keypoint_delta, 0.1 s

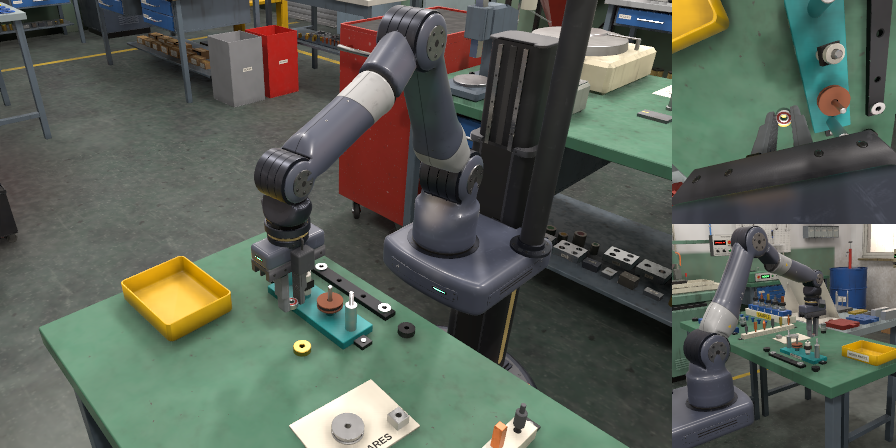R -70 578 742, 1 100 0, 74 -1 67, 20. Base. Camera 1475, 0 51 86, 100 -1 0

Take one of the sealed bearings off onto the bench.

R492539495512500512482501485 B500500500
